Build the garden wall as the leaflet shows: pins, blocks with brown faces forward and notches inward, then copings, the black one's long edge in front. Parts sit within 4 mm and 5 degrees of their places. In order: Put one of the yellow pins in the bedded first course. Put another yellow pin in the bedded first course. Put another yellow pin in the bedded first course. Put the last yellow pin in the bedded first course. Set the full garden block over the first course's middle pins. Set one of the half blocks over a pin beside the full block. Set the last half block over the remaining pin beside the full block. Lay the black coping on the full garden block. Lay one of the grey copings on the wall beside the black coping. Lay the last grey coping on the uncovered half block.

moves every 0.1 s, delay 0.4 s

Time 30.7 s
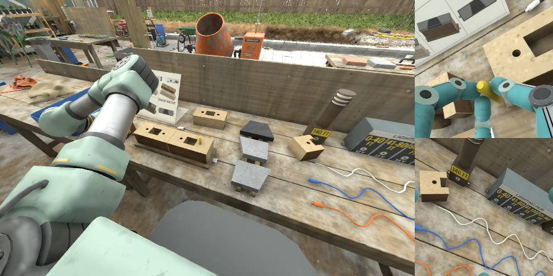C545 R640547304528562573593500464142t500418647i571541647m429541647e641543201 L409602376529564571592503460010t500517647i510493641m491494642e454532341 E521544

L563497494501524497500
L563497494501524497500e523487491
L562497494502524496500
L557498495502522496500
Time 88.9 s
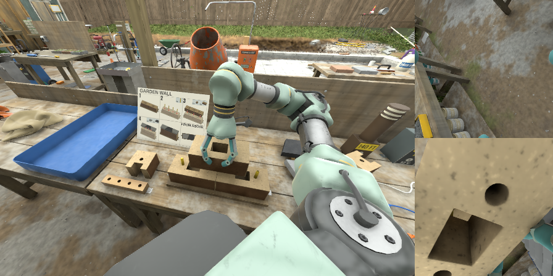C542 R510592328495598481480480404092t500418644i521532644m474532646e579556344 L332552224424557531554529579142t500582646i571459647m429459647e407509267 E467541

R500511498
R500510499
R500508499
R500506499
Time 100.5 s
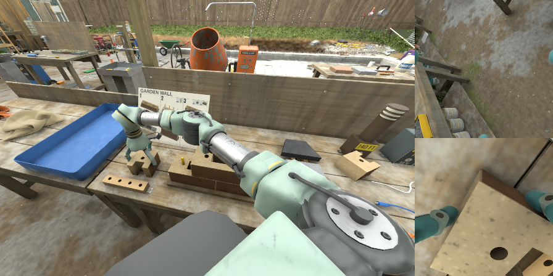C542 R426630359500600500483500401089t500461646i554523647m445524647e493567337 L333552224424557531554529579142t500582646i571459647m429459647e408509268 E467541

R502440498
R502437499
R502434499
R502436498
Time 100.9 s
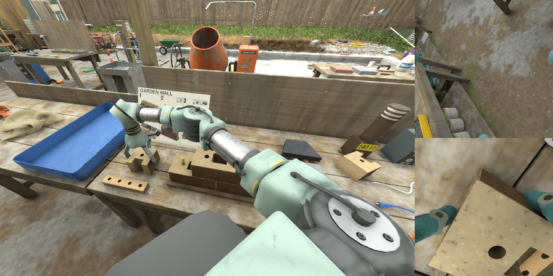C542 R426623359500600500483500401090t500460646i554522647m445523647e494561337 L333552224424557531554529579142t500582646i571459647m429459647e408509267 E467541

R502437498
R502442498
R503449498
R503461498
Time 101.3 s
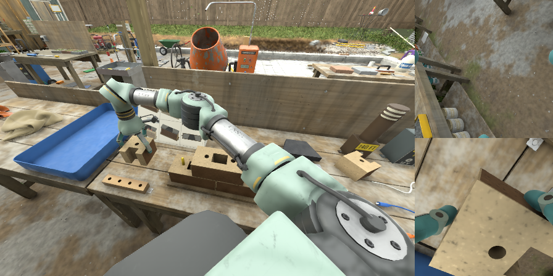C542 R426603359500600500483500401090t500460646i554523647m445523647e494548337 L333552224424557531554529579142t500582646i571459647m429459647e408509267 E467541

R503472499
Rm545487491
R502490498
R503494498
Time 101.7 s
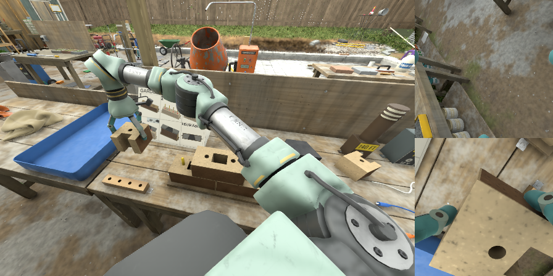C542 R426586359500600500483500401090t500460646i554523647m445523647e492537334 L333552224424557531554529579142t500582646i571459647m429459647e408509267 E467541

hold
Ri455486491
hold
hold
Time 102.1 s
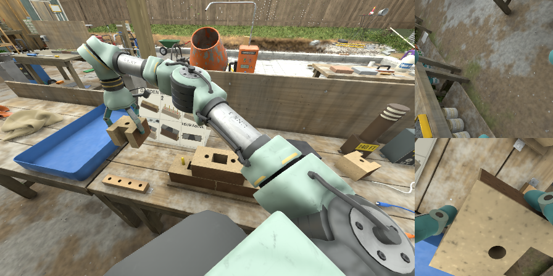C542 R426582359500600500483500401090t500460646i554523647m445523647e491535332 L333552224424557531554529579142t500582646i571459647m429459647e408509267 E467541

R504495497
R505495497e498506500
Rm546487491e497506500
R504496498499500500500
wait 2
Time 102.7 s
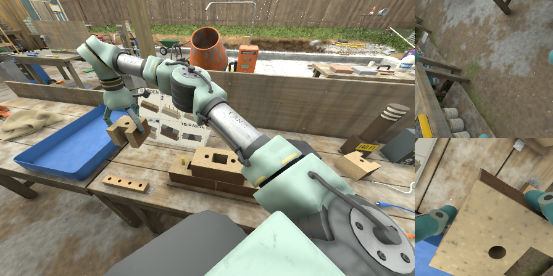C542 R426582359500600500483500401090t500460646i554523647m445523647e491535333 L333552224424557531554529579142t500582646i571459647m429459647e408509267 E467541

hold
B499498497
B494491486
R504494498 B487480471
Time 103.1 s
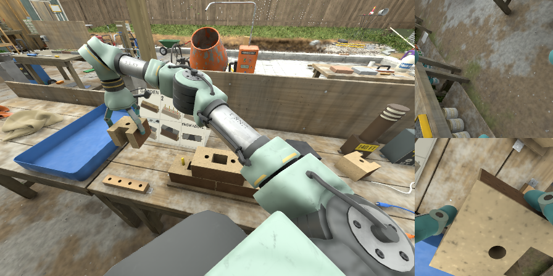C542 R426582359500600500483500401090t500460646i554523647m445523647e491537333 L333553224424557531554529579142t500582646i571459647m429459647e408509267 E467541

B480469455
B474460442
B468453431
R507495498 B464448425
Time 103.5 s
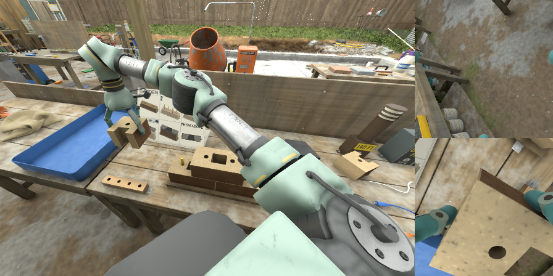C542 R427583359501600500483500401090t500460646i554523647m445523647e497537334 L333554224425558531554528579142t500582646i571459647m429459647e413509269 E467541

B463447421
B463447421
B465450424
B468454432
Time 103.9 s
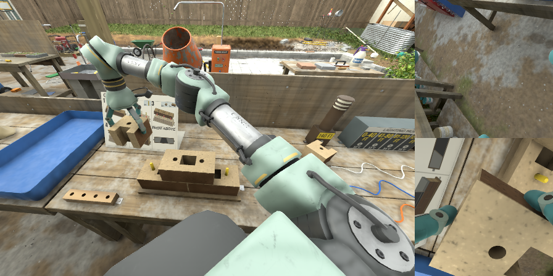C542 R428582359500600499483500402090t500460646i554523647m445523647e500537334 L334552224424557531554529579142t500582646i571459647m429459647e414508269 E467541

B473461442
B479469454
B486480469
Ri454487491 B493491485
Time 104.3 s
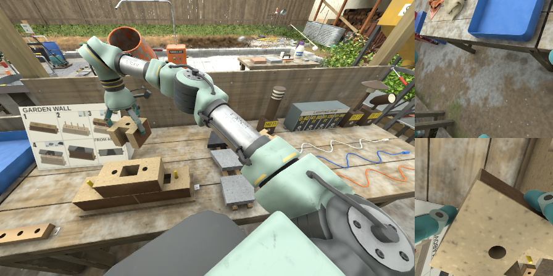C542 R427582358500600500483500401090t500460646i554523647m445523647e493537333 L333553223424557531554529579142t500582646i571459647m429459647e409509266 E467541

Rm546487491
hold
hold
R504495501
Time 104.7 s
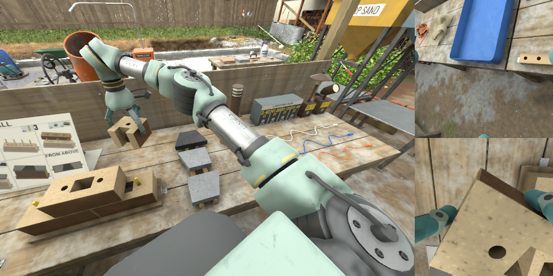C541 R426582361500600500483500401090t500460646i555522647m445523647e489538336 L332553226424557531554529579142t500582646i571459647m429459647e407511272 E467541

hold
hold
hold
hold
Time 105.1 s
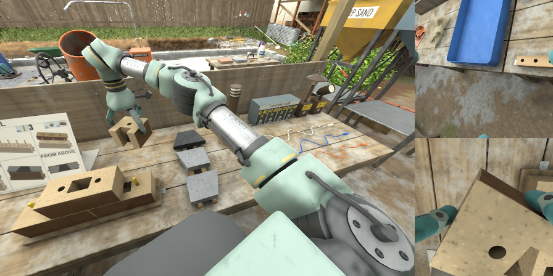C541 R427583361501600500483500401090t500460646i554522647m445523647e493538336 L333553226424557531554529579142t500582646i571459647m429459647e411511272 E467541

hold
hold
hold
hold
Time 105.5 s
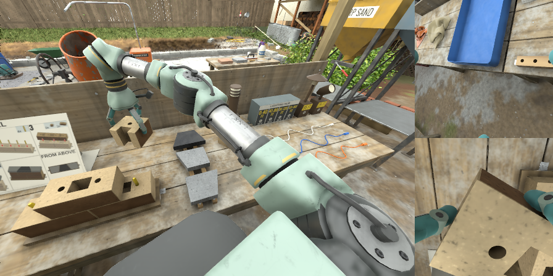C541 R427582361500600500483500401090t500460646i554522647m445523647e492538336 L334553226424557531554529579142t500582646i571459647m429459647e410511272 E467541

R503496498500502500500
R504497495500504500500
R506498490499508500500
R508499485499512500500
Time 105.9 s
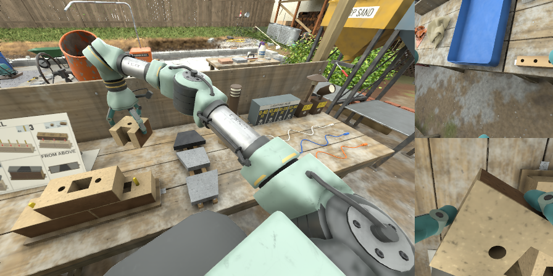C541 R427582361500600500483500401090t500460646i554522647m445523647e492538336 L334553226424557531554529579142t500582646i571459647m429459647e411511272 E467541

R511499480499516501500i453487491
R513499475500520501500m547487491
R516500473500522500500
R516501471499524500500i453487490
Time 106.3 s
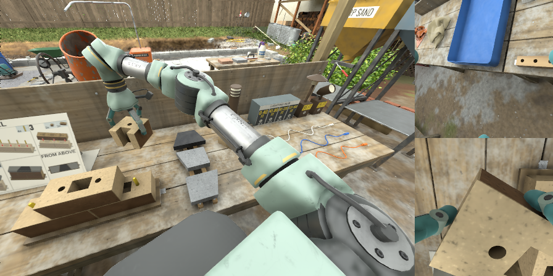C541 R428583360501600500477500403090t500460646i554522647m445523647e495539338 L334553226424557531554529579142t500582646i571459647m429459647e411511272 E467541

R516501471499525500500
R515500470499525501500
R515500471499525500500e507508504
R515500470499524500500t500511497e505507503
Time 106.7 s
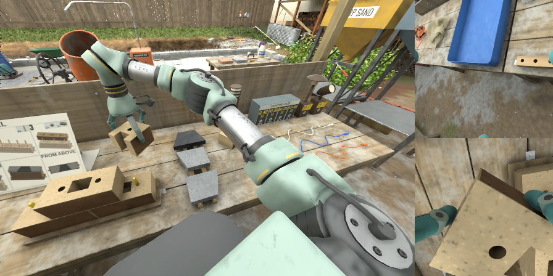C541 R432584351500600500456500410090t500460646i555523648m445523647e502542343 L334553226424557531554529579142t500582646i571459647m429459647e410511272 E467541

R515502471499525500500e506505503
R515502471499525500500e503505502
R515503472499524501500e503507502
R515506473499523500500e501508501
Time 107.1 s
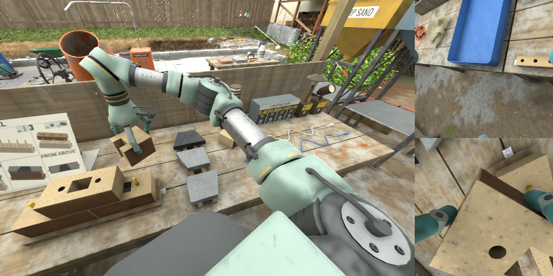C541 R437585341500600500432500427090t500460646i555523648m445523647e506546346 L333553226424557531554529579142t500582646i571459647m429459647e410511272 E467541

R513507476499520500500e499507500
R511506480499517500500e497505499
R508504486499513500500e497505499
R506502491499509501500e497504499
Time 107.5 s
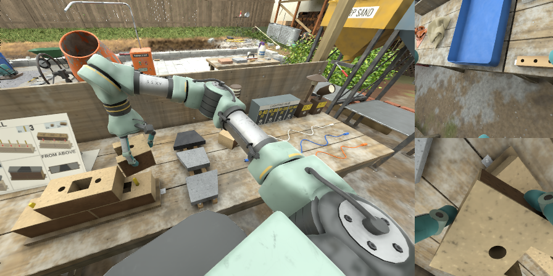C541 R441587332500600500416500446090t500460646i555523648m445523647e508549347 L333553226424557531554529579142t500582646i571459647m429459647e410511272 E467541

R503499496e495500498
Re495500498
hold
Ri452488490
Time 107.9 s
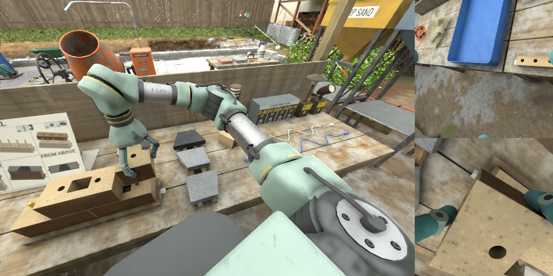C541 R445590324500600500406500467090t500460646i555523648m445523647e509552348 L333553226424557531554529579142t500582646i571459647m429459647e410510272 E467541

hold
hold
hold
R500497501
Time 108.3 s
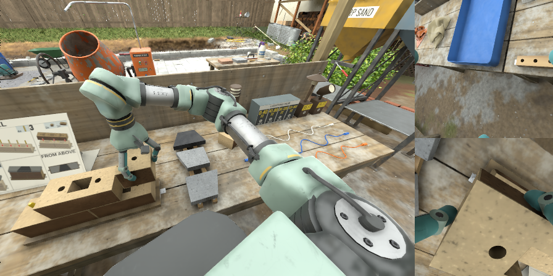C541 R445591324499600499405499469090t500460646i554523648m445523647e510553348 L333553226424557531554529579142t500582646i571459647m429459647e410511272 E467541

R499497503
R498498503
R499497503
hold
Rm548487490
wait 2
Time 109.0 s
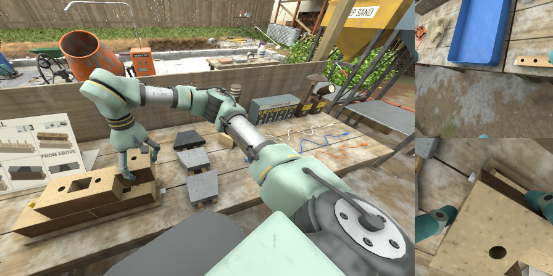C541 R445591324499600499405499469090t500460646i554523648m445523647e509554348 L333553226424557531554529579142t500582646i571459647m429459647e410511272 E467541

R498497500i452487490
R494499498501500500500
R487502495
R483504493
R484506493
R489508496500500500500
R495510498
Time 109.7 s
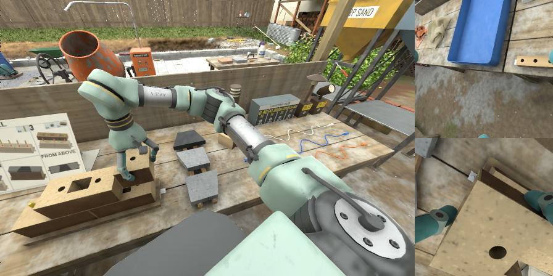C541 R443592323500600500405500469090t500460646i554523648m445523647e507553347 L333553226424557531554529579142t500582646i571459647m429459647e410511272 E467541

R499512500t500510497
R500516500
R501519500
R500520501
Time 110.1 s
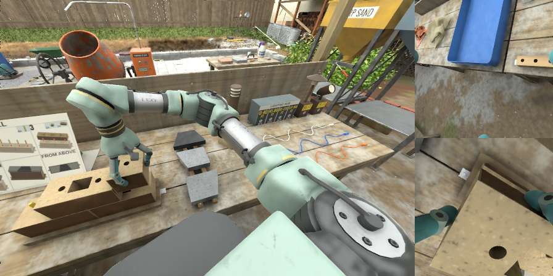C541 R439595322500600500405501469090t500460646i554523648m445523647e504555345 L333553226424557531554529579142t500582646i571459647m429459647e410511272 E467541

R500517501
R500512501
R501506500
R501502500
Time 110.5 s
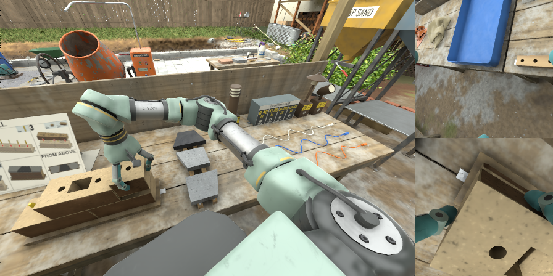C541 R438603321501600501405501469090t500460646i554523648m445523647e503561345 L334553226424557531554529579142t500582646i571459647m429459647e410511272 E467541

hold
hold
Rt500497500i480496500m520496500
Rt500482500i504502502m496502502
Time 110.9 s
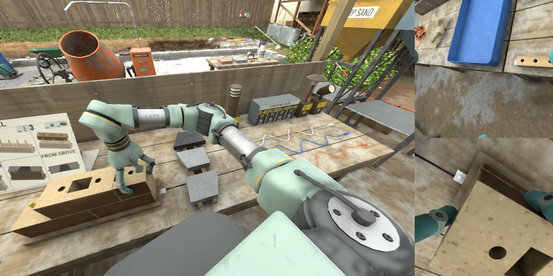C541 R438607321500600501405500469090t500460646i554523648m445523647e503564345 L333553226424557531554529579142t500582646i571459647m429459647e410511272 E467541

Rt500475498i502501502m498501502
R501499501t500483499i501501502m499501502
Rt500502500i504502501m499502502
R500504502t500511501i507504500m497504501
Rt500511501i508505499m494505500
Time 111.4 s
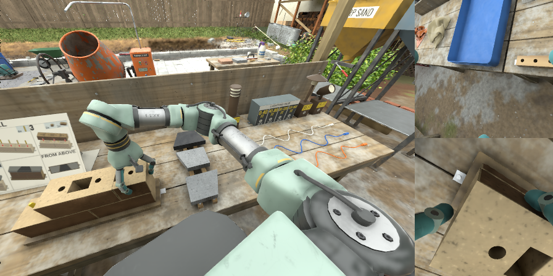C541 R438607321500600500405500469104t500445646i557524649m442525649e503564345 L333553226424557531554529579142t500582646i571459647m429459647e410511272 E467541

Ri508508498m491508498
R501502501t500501501i507510498m491510497
R501501501i506510498m493510497
Ri504507498
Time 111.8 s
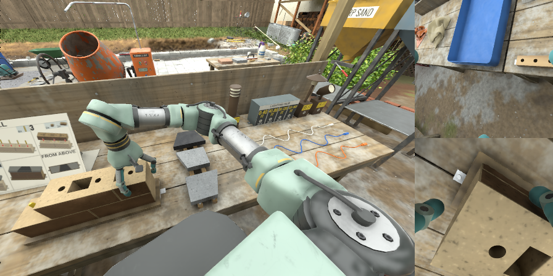C541 R438607322500600501405500469109t500449646i563528650m438528650e503564345 L333553226424557531554529579142t500582646i571459647m429459647e410511272 E467541

Ri502504499
hold
Rt500501500m500501500
R501497501
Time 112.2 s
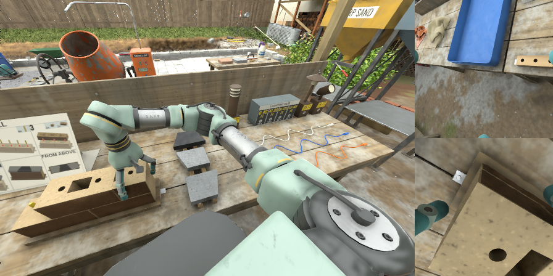C541 R438607321500600501405500469124t500450647i570538648m430538647e503564345 L333553226424557531554529579142t500582646i571459647m429459647e410511272 E467541

R501493501t500502499
R500486501t500502499
R500480502
R501474502
R502472503500499500500
R505474505500495500500
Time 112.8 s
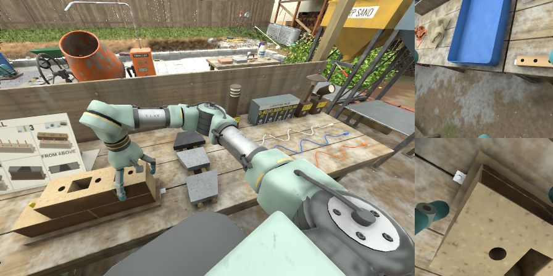C541 R438606321500600501405500469126t500451646i571540647m429541647e503563345 L333553226424557531554529579142t500582646i571459647m429459647e410511272 E467541

R508480509500491499500
R514488513500485499500
R518494516500481499500
R520499519500478500500
